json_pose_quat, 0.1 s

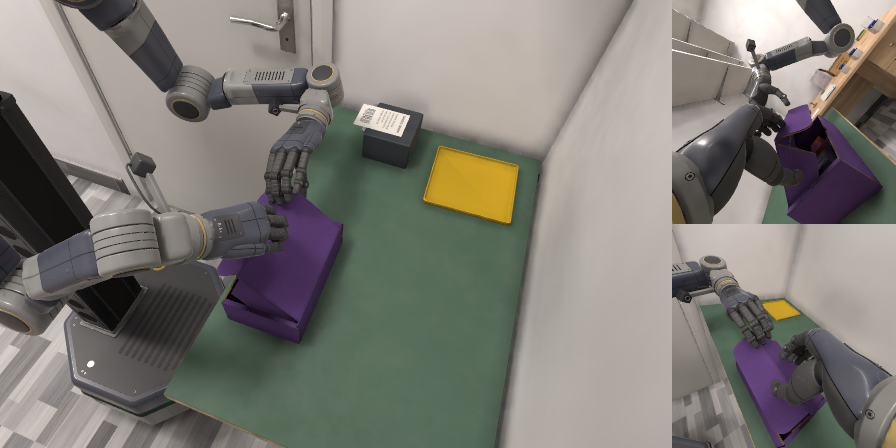R 475 -25 1004, -13 42 -90, 80 59 15, 38, tips 15 23 123, 21 74 125, 4 77 125, -12 79 121, -27 81 109. L 488 96 959, 25 -67 -70, 23 74 -63, 75, tips 15 -2 124, 21 -92 126, 4 -92 126, -13 -92 121, -27 -92 108. Base. Camera 732 -381 1605, -18 56 -81, 94 33 2
{"right": {"position": [0.475, -0.025, 1.004], "rotation": [0.154, -0.425, -0.877, -0.162], "gripper": 0.038, "thumb": [0.015, 0.023, 0.123], "index": [0.021, 0.074, 0.125], "middle": [0.004, 0.077, 0.125], "ring": [-0.012, 0.079, 0.121], "little": [-0.027, 0.081, 0.109]}, "left": {"position": [0.488, 0.096, 0.959], "rotation": [0.163, 0.064, 0.919, -0.354], "gripper": 0.075, "thumb": [0.015, -0.002, 0.124], "index": [0.021, -0.092, 0.126], "middle": [0.004, -0.092, 0.126], "ring": [-0.013, -0.092, 0.121], "little": [-0.027, -0.092, 0.108]}, "base": [0.000, 0.000, 0.000]}

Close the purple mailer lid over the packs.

{"right": {"position": [0.474, -0.003, 0.995], "rotation": [0.184, -0.515, -0.823, -0.153], "gripper": 0.048, "thumb": [0.015, 0.015, 0.124], "index": [0.021, 0.078, 0.125], "middle": [0.004, 0.078, 0.125], "little": [-0.027, 0.080, 0.109]}, "left": {"position": [0.490, 0.097, 0.958], "rotation": [0.162, 0.062, 0.919, -0.353], "gripper": 0.072, "index": [0.020, -0.085, 0.126], "middle": [0.004, -0.092, 0.125], "little": [-0.028, -0.094, 0.107]}}
